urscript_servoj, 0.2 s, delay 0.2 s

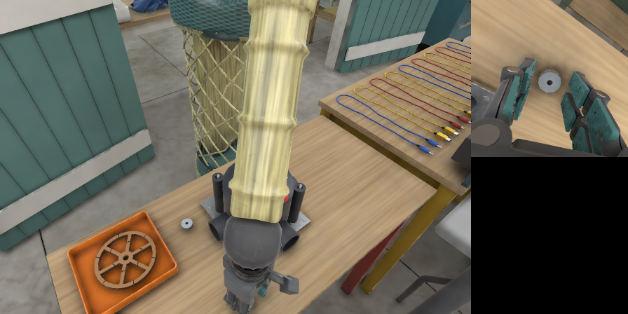R joints 113 34 -28 75 24 -36 -61, 634 -797 35, 0 -1 -100, 0 -100 1, 45. Torso joints 711. Camera 749 -975 645, -45 55 -71, 77 63 0
servoj([1.9728, 0.5953, -0.4948, 1.3175, 0.4161, -0.6296, -1.0650])
rq_move(154)
set_torso([0.711])

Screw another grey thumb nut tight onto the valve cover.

servoj([1.9549, 0.6016, -0.4812, 1.3066, 0.4168, -0.6221, -1.0649])
